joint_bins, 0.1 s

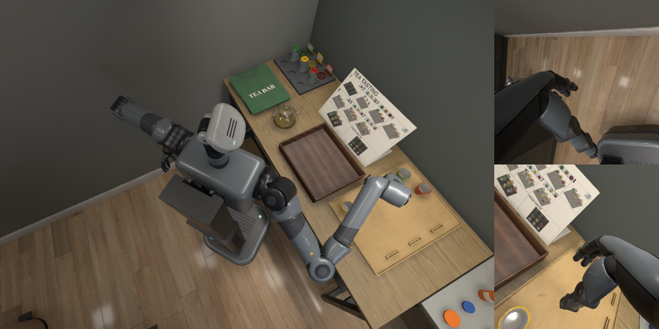R joints -38 50 53 128 66 -80 12, 332 -574 1059, -1 1 -100, 95 -30 -1, 71, tips 17 3 124, 27 90 125, 6 90 125, -13 40 67. L joints 16 94 -94 94 -94 35 -64, 98 471 683, -15 -50 -85, 44 -80 40, 96, tips 17 13 122, 29 -106 123, 6 -107 125, -18 -107 121. Torso joints 692. Base. Camera -187 -264 2000, 35 23 -91, 47 -88 -4

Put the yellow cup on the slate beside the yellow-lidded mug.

128 128 128 128 128 128 128 189 128 128 128 128 128 128 128 128 128 128 128 128 128 128 128 128 128 128 128 255 128 128 128 128 128 128 128 128 128 128 128 128 128 127 128 126
